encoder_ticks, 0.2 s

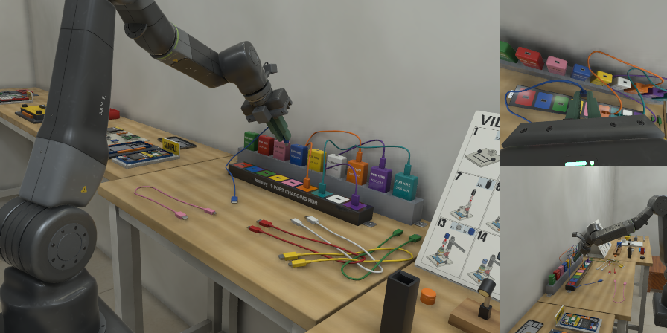R joints -17 27 84 -26 40 12, 664 59 140, 57 -12 -81, 26 -91 31, 11. Torso joints 304. Base. Camera -130 -672 385, 65 70 -29, 74 -67 4
1854,2356,3001,1756,2501,2182,11,304,0,0,2048

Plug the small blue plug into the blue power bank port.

1872,2366,2992,1769,2412,2299,0,304,0,0,2048
